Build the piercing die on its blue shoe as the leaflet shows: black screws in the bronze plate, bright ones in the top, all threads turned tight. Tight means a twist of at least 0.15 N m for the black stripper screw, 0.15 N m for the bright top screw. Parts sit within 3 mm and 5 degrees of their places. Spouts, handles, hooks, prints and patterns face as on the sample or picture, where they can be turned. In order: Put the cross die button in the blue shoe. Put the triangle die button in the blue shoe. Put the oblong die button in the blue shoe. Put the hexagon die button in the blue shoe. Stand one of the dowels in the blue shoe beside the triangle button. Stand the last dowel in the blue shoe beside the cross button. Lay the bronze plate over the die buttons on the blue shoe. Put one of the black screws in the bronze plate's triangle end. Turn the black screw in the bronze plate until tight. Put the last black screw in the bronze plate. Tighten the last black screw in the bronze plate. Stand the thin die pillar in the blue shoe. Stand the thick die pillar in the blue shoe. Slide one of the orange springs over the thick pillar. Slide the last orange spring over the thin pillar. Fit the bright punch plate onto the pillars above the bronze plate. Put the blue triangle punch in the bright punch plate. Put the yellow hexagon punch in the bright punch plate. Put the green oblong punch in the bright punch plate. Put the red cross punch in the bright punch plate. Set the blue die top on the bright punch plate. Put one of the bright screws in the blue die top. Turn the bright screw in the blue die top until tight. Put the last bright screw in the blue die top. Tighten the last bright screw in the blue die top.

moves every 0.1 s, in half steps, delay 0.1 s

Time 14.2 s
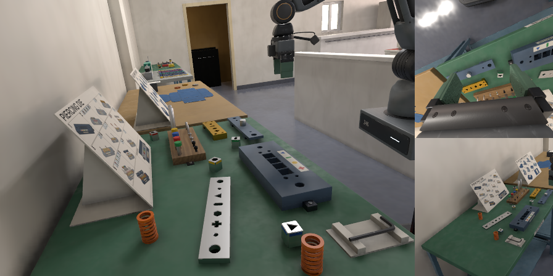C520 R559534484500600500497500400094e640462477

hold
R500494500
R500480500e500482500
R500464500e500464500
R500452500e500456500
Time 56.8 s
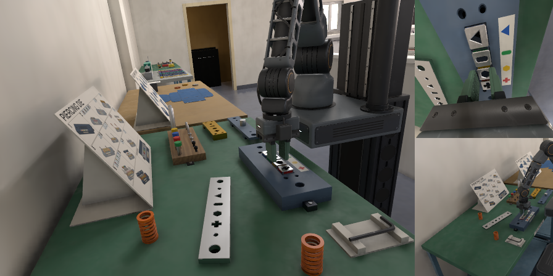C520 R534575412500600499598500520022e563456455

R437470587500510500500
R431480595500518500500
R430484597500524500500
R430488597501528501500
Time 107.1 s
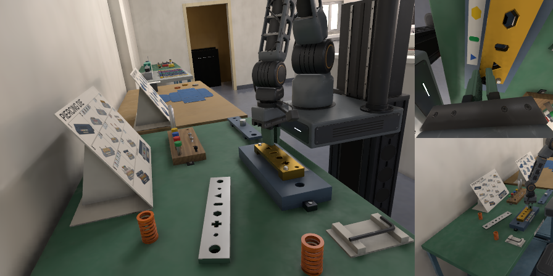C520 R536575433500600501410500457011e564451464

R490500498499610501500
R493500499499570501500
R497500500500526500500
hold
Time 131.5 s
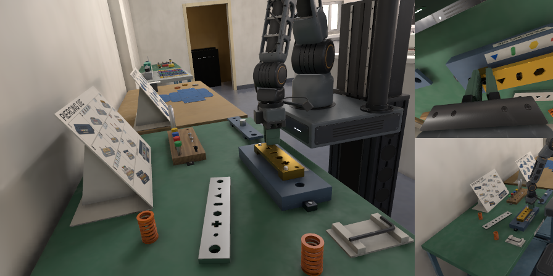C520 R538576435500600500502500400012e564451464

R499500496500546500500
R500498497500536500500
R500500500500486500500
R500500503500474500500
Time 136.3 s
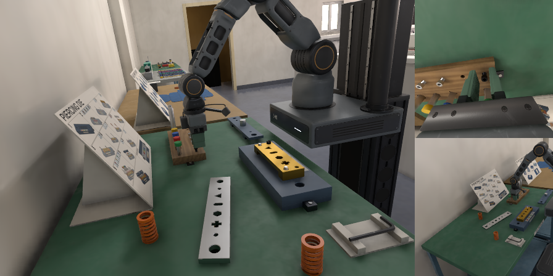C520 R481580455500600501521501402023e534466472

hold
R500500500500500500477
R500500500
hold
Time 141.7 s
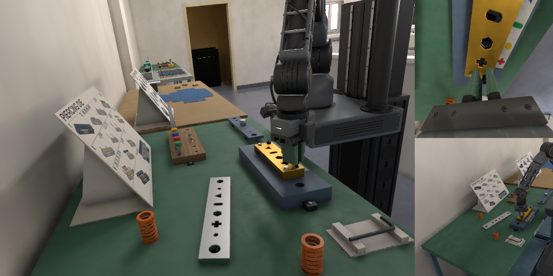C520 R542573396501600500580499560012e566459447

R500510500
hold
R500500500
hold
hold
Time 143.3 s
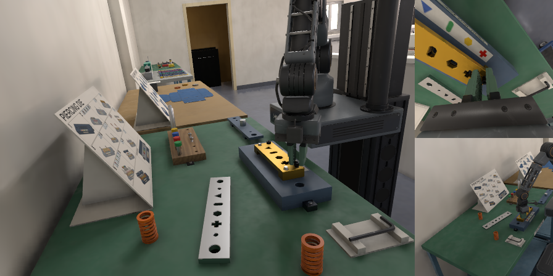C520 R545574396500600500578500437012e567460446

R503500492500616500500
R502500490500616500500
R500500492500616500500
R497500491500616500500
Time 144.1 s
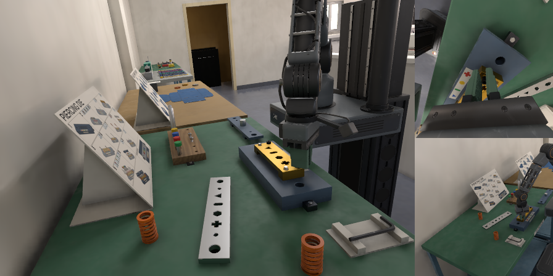C520 R545574392500600500433500426012e567461444

R490500498500616500500
R490500501500610500510
R493500501500570500505
hold
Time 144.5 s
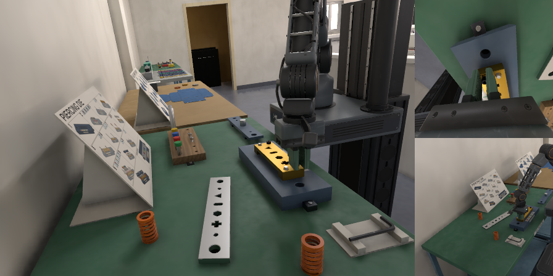C520 R543574391500600500400500508012e566461443

hold
R501500501500492500500
R504500501500452500500
R507500501500408500500
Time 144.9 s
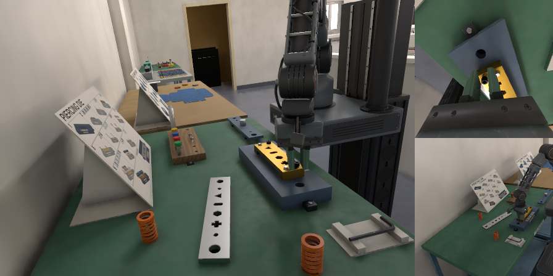C520 R543574392500600500401500510017e566461444

R510500502500388500500
R510500504500384500500
R507500507500384500500
R506500509500384500500
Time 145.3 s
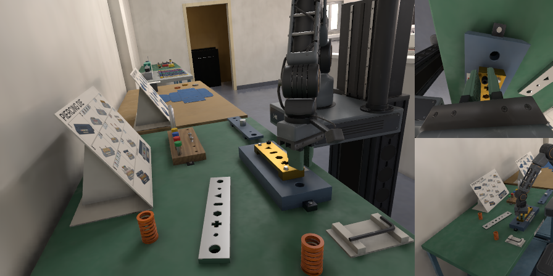C520 R545574392500600500428500431017e567461444

R506500509500384500500
R503500509500384500500
R498498510500384500500
R497498511500382500500
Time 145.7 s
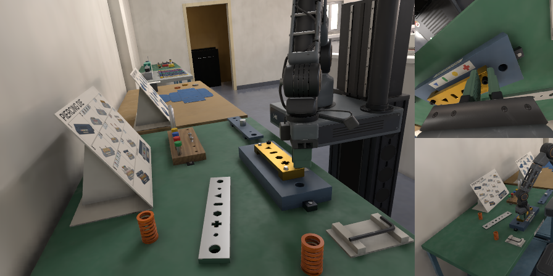C520 R546574394500600500495500400017e568460445

R496500510500384500500
R494500508500384500500
R491500506500384500500
R490500504500384500500
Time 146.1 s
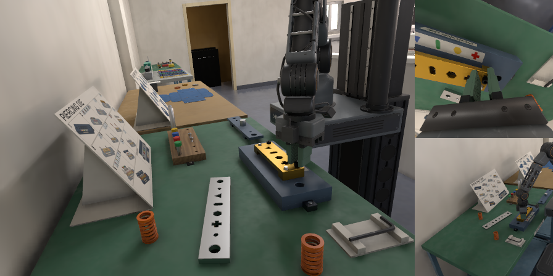C520 R545574396500600500573500432017e567459446

R491500503501384501500
R492500500501384501500
R490500498500382500500
R492500497500392500483
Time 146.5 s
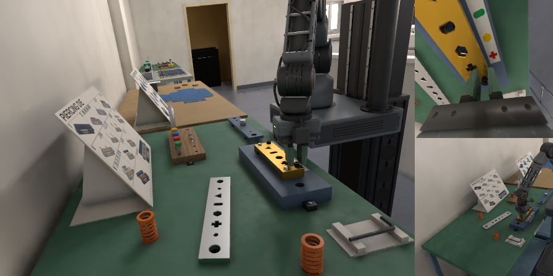C520 R543574397500600501599500512017e566460446

R496500499500432500500
hold
R500500500500496500500
hold
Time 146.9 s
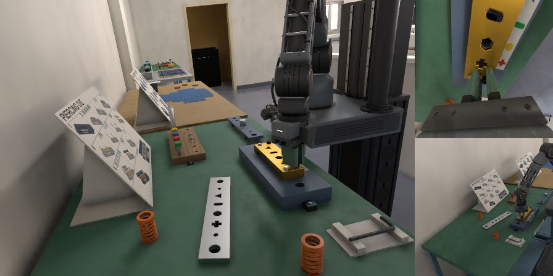C520 R542574396500600500580500560012e566460446

hold
R501500501500508500500
R503500503500548500500
R507500504500592500500
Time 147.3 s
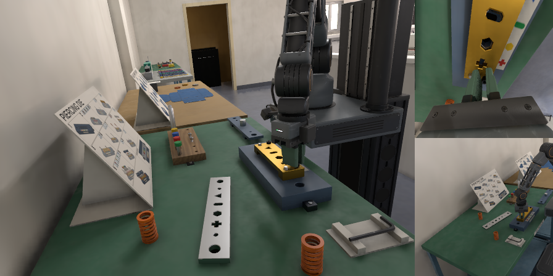C520 R542574396500600500581500558012e566460446

R508500503500612500500
R510500502500616500500
R510500499500616500500
R509500497500616500500
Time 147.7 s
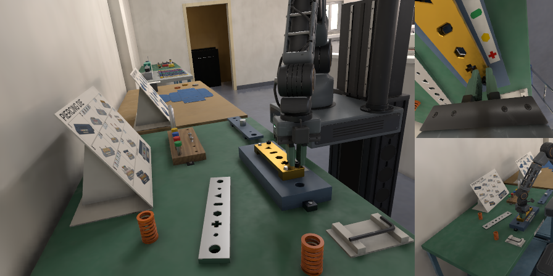C520 R544574397500600500599500486012e567460446

R509500494500616500500
R507500493500618500500
R504500493500616500500
R503500492500616500500
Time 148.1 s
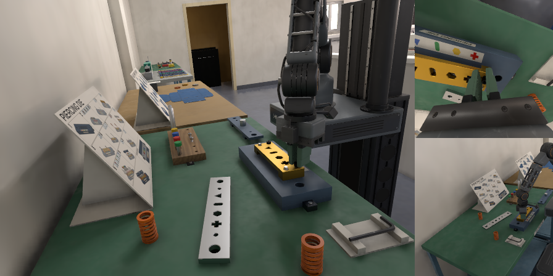C520 R546574395500600501553501415012e567460445

R500500492500616500500
R497500491500616500500
R496500493500616500500
R493500493500616500500
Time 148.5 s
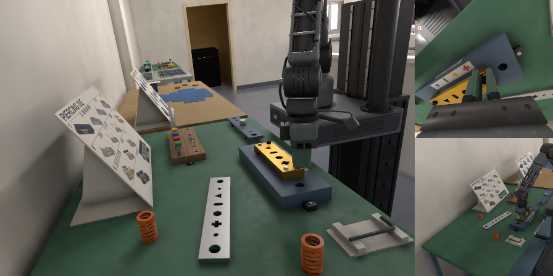C520 R546574393500600500460501408012e567461444

R492500494500616500500
R492500497500616500500
R490500498501618501500
R492500500501610501500
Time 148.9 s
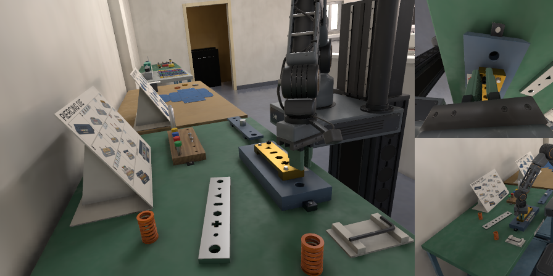C520 R545574392500600500408500461012e567461444

R493500501500568500500
R499500501500524500500
hold
hold
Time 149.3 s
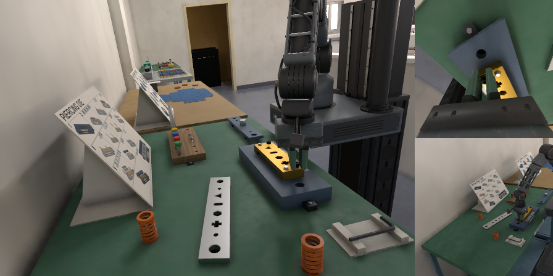C520 R543574392500600500401500513012e566462443

R499500501500500500510
R499500501500500500505
hold
hold
R500500500500492500500
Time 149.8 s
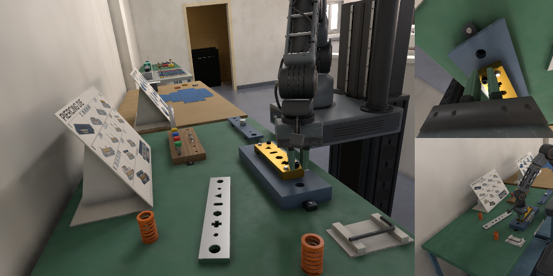C520 R543574392500600500401500513021e566462443

R506500500500452500500
R510500502500408500500
R508498503500388500500
R507498504500384500500
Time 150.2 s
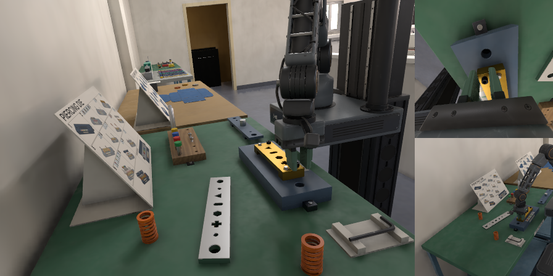C520 R544575392500600501405500468017e567461443

R508500506500382500500
R507500507500382500500
R504500510500384500500
R501500510500386500500
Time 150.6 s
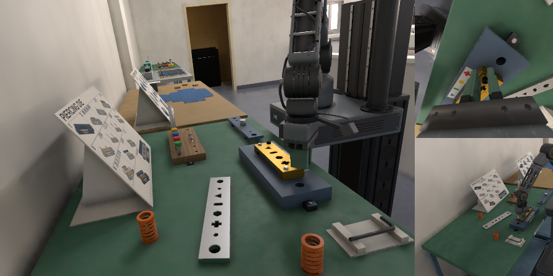C520 R546574393500600501454500411017e567461444

R500500508500384500500
R498500510500384500500
R496500510501384499500
R494500508501384499500
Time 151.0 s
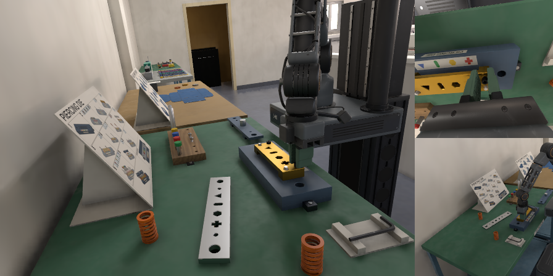C520 R546574395499600500538500407017e568460445

R491500506500384500500
R490500504500382500500
R491500503500384500500
R490500501500384500500
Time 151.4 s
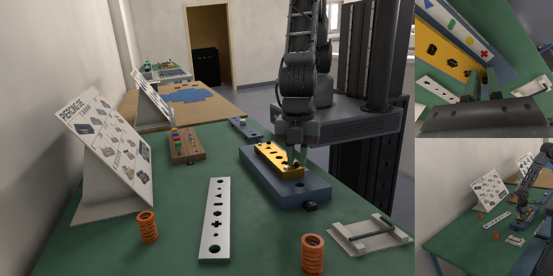C520 R544574397500600500595500469017e567460446

R490500498500384500500
R492500497500390500483
R496500499500432500500
R497498500500476500500
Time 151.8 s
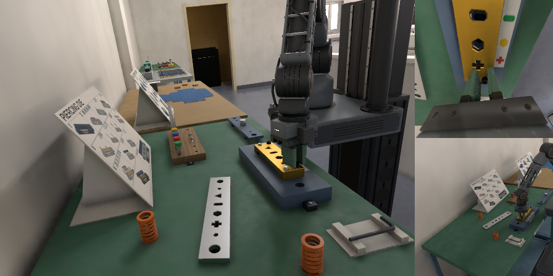C520 R542575396500600500586500551017e566460446

hold
R500500500
hold
R501500501500508500500
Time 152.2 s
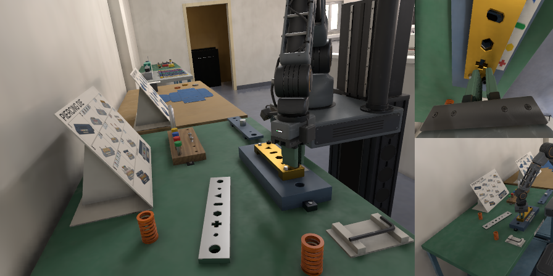C520 R542574396500600500580500560012e566460446

R504500501500548500500
R508500503500592500500
R510500502500612500500
R511500500500616500500
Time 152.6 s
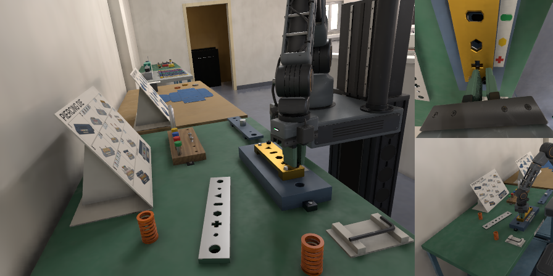C520 R543574397500600500598500519011e566460446

R510500499500616500500
R510500496500616500500
R507500493500616500500
R506500492500616500500
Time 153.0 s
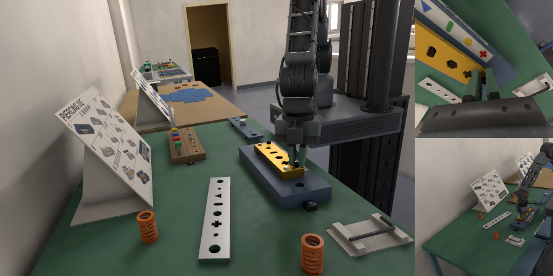C520 R545575396500600501584501446011e567460446

R503500492500618500500
R502500490500618500500
R500500492500616500500
R497500491500616500500
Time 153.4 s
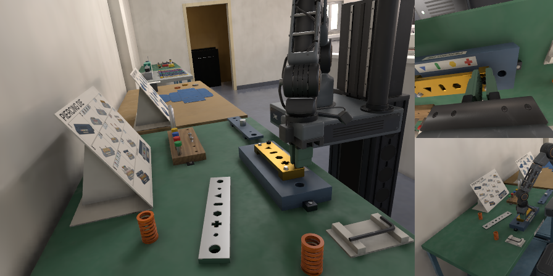C520 R546575394500600501513501401011e567460445

R494500491500618500500
R493500493500616500500
R492500494501616501500
R492500497501616501500
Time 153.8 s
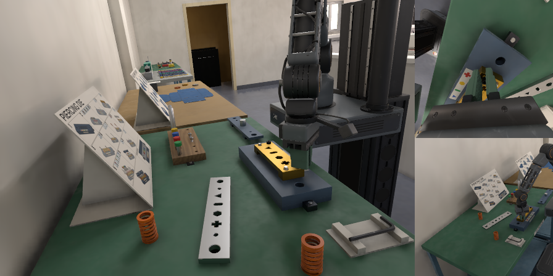C520 R545575392500600500433500426011e567461444

R490500498500616500500
R490500501500608500510
R494500503501568501506
R497500503
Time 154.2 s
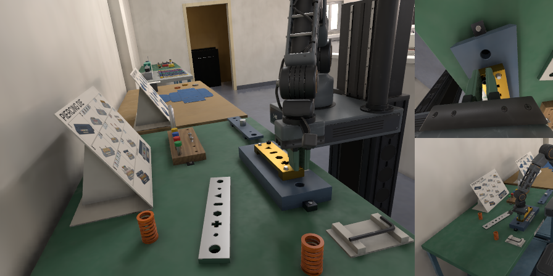C520 R544575391500600500400500501011e566462443

R500500503500504500500
hold
hold
R500500500500492500500
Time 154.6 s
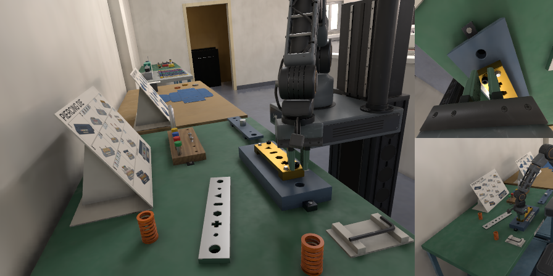C520 R543575392500600500401500513017e566462443

R503500500500452500500
R507500501500408500500
R508500503500388500500
R510498504500384500500
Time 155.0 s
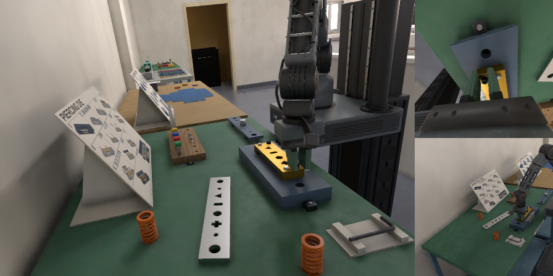C520 R544575392500600500402500478017e566462443

R508498506500382500500
R507500507500384500500
R504502510500384500500
R501500510500384500500
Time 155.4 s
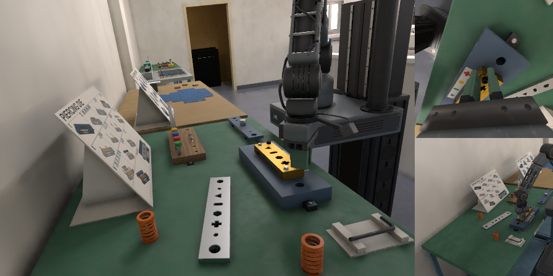C520 R546575393500600501454500411017e567461444

R498498510500384500500
R498500510500384500500
R497500508500384500500
R494500508500384500500
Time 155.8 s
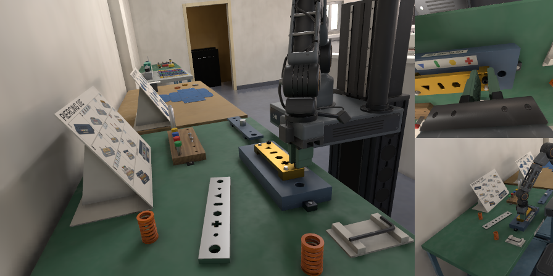C520 R546575395500600500538500407017e567460445

R491500506500384500500
R490500504500384500500
R490500501500384500500
R490500501500384500500
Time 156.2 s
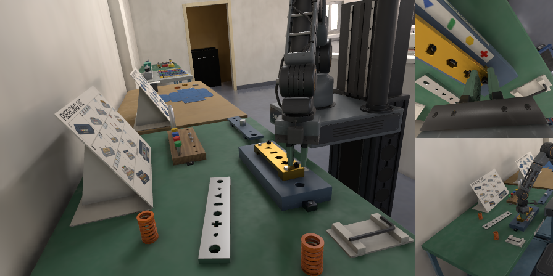C520 R544575397500600500595500470017e567460446

R490500498500384500500
R492500497501392501500
R496500499501432501500
R499500501500476500500
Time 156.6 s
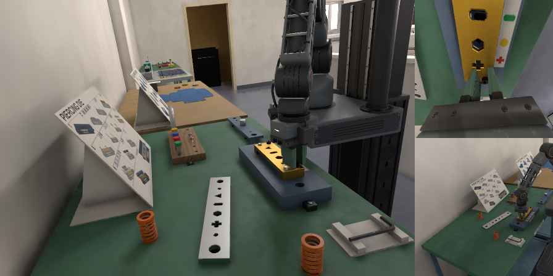C520 R542575396500600500586500551017e566460445

hold
hold
R500500500500500500483
hold
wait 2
